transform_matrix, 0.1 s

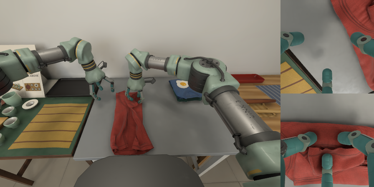R 580 7 27, 0 0 -100, -91 42 0, 36, tips 0 -26 147, 23 13 147, -22 13 146. L 584 184 77, 0 -21 -98, 9 -97 20, 77, tips 0 47 146, 40 -23 147, -40 -23 147. Base. Camera 111 -1 485, 74 -2 -67, -3 -100 0
right matrix: -0.419 -0.908 0.001 0.580 -0.908 0.419 0.002 0.007 -0.002 0.000 -1.000 0.027; gripper: 0.036; thumb: 0.000 -0.026 0.147; index: 0.023 0.013 0.147; middle: -0.022 0.013 0.146
left matrix: 0.996 0.090 -0.004 0.584 0.087 -0.975 -0.205 0.184 -0.022 0.204 -0.979 0.077; gripper: 0.077; thumb: 0.000 0.047 0.146; index: 0.040 -0.023 0.147; middle: -0.040 -0.023 0.147
base: 0.000 0.000 0.000

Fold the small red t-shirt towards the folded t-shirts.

right matrix: -0.419 -0.908 0.001 0.580 -0.908 0.419 0.001 0.007 -0.002 0.000 -1.000 0.023; gripper: 0.037; thumb: 0.000 -0.027 0.146; index: 0.023 0.014 0.147; middle: -0.023 0.013 0.147
left matrix: 0.996 0.089 -0.004 0.584 0.087 -0.975 -0.204 0.184 -0.022 0.203 -0.979 0.077; thumb: 0.000 0.047 0.147
